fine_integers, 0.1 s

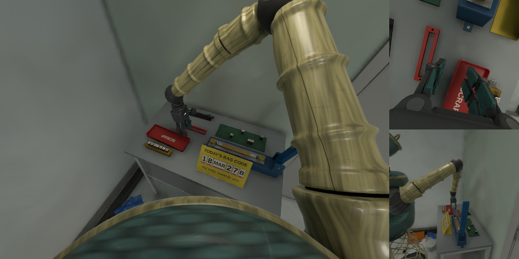R 692 27 79, -8 -17 -98, -89 45 0, 48. Base. Head -2 49. Camera 128 -3 731, 65 -3 -76, -4 -100 0
69155,2653,7902,15645,-25311,1536,4750,0,0,0,-402,8608

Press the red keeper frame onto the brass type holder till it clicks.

73050,-525,7177,16073,-26276,684,4751,0,0,-4,-378,8597
